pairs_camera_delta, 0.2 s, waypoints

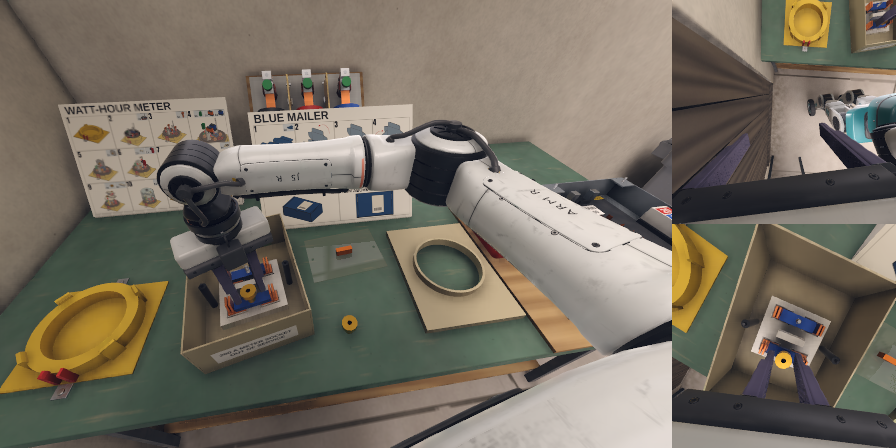R -167 126 474, 0 72 69, 82 -39 41, 36. L -499 190 -83, 0 72 69, 94 -24 25, 128. Base. Head -20 44. Camera 491, 0 -72 -69

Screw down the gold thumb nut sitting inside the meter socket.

R: position x=+0 y=+0 z=+0 rotation rx=+0.0 ry=-20.2 rz=-19.4 | L: position x=+0 y=+0 z=+0 | base forward=+0 left=+0 turn_left=+0.0
